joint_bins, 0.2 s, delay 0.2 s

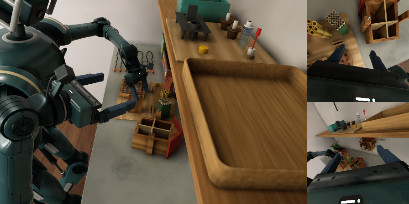R joints 23 56 49 128 -74 84 6, 341 -332 505, 78 62 -13, 61 -79 -7, 110. L joints 83 52 -88 118 -108 69 30, 461 143 161, 32 -24 -92, -63 -78 -1, 76. Torso joints 408. Base. Camera 352 -792 822, 14 79 -60, 99 -10 11

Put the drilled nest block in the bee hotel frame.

128 128 128 128 128 128 128 255 123 139 129 142 107 130 161 176 128 128 128 128
